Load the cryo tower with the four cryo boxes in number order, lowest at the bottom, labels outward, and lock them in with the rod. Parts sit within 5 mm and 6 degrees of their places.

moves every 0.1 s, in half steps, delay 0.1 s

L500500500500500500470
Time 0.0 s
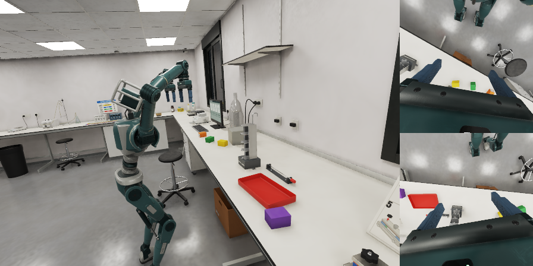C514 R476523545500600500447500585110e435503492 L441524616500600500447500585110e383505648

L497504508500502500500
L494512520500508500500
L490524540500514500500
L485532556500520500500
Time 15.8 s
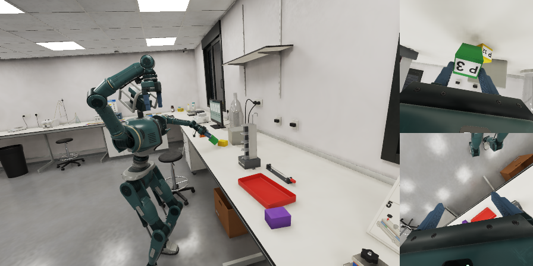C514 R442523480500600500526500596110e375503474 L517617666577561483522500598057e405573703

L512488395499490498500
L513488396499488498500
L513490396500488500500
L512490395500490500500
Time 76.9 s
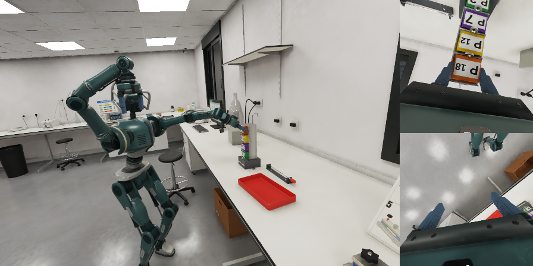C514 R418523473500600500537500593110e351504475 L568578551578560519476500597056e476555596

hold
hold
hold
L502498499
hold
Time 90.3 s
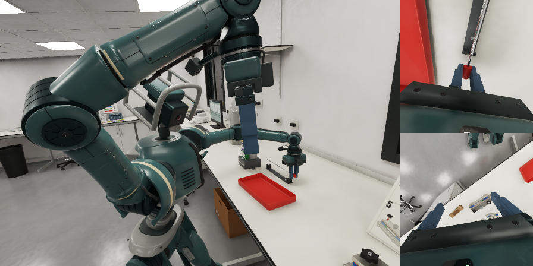C514 R523529327509600499518499598110e452508313 L614629476500600499597500524016e549570512

R593548538498474472500e543526470 L516400510482492495500
R593550542500474471500e547532469 L519396513480490494500
R589550548500474471500e545532474 L521396512477488493500
R583546553501474471500e544534477 L521396512476488492500
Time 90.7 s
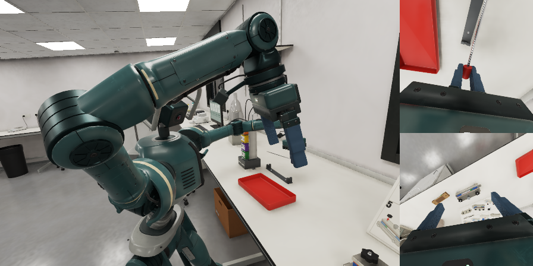C514 R542539335528596501500499600110e461513307 L617608478504599488596500529016e547563515

R576544561503472470500e538530482 L519392517476488492500
R569542565503472470500e532522489 L518394520476490492500
R561540568506474471500e528518493 L517396523475490490500
R555540573509474472500e529518495 L517396525475488490500
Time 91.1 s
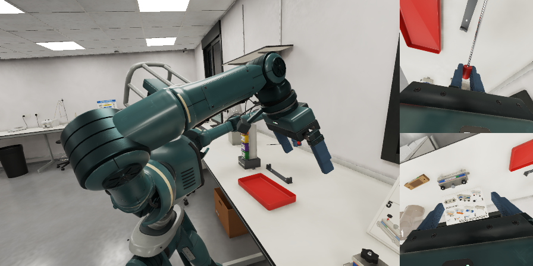C514 R558549348547588510480499598110e470519304 L622586481512595471593500537016e546557515

R550538576509474472500e529518495 L514396529475486490500
R541536578509472472500 L510396531474488488500
R533536578512472474500 L506398535476488487500
R524536579514474473500 L503396539476486487500
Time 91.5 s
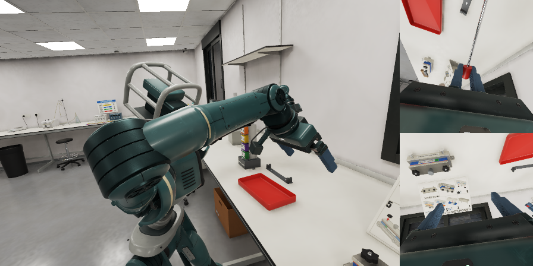C514 R569556363560576525462499592110e476522303 L624564487522586455589500545016e545550513

R516534579515474475500 L497398541475486485500
R506532577515474475500 L492402544477488484500
R500532575515474475500 L486404549477488484500
R497530572516474477500e529522500 L478406551477486484500
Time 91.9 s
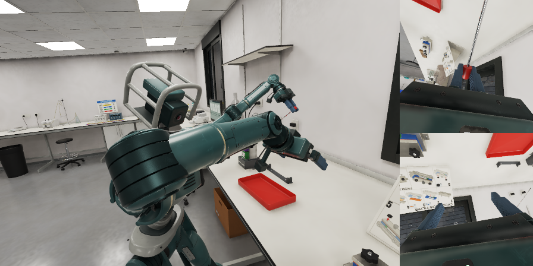C514 R572564380566561544445499583110e482526303 L624542496536574443585500553016e543543512

R495528564515476480500 L469410555476486483500
R494522556514480482500 L460418557476486483500
R494516543510484489500 L451426559478488482500
R494512529507490492500e515510504 L443432561479488484500e452514556
